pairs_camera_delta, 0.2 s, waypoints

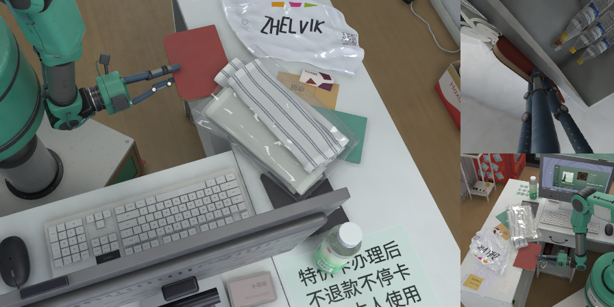R -142 -212 1324, 91 -35 20, -3 42 91, 19. Camera 1969, 2 -42 -91

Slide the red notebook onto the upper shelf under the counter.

position x=-39 y=+10 z=-8 rotation rx=+0.5 ry=-1.1 rz=-3.6 grip=-19
